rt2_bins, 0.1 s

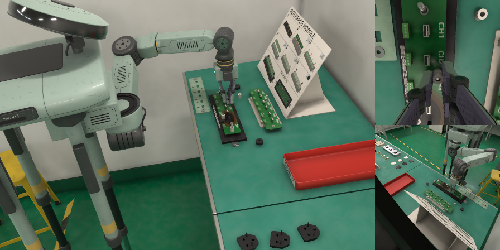R 633 211 63, 0 0 -100, 99 -13 0, 11. Base. Camera 253 -1074 939, 13 79 -59, 96 -24 -11

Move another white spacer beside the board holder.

0 129 128 136 128 128 128 251 128 128 128
